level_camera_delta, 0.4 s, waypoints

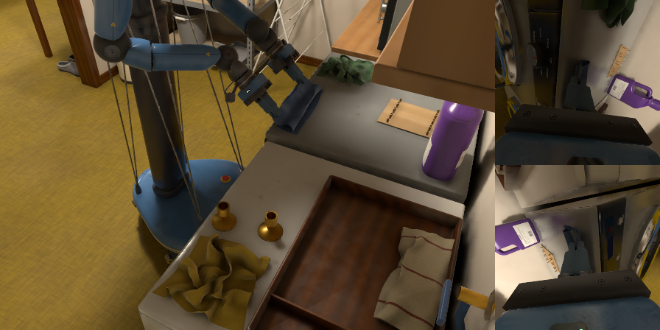R 89 727 1041, 68 65 -35, -57 76 30, 3. L 187 728 1237, 68 64 -35, 57 -77 -29, 3. Base. Camera 1610, 0 67 74, 100 0 0

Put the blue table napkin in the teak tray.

R587393431500500500501 L587392431500500500501 B500500500
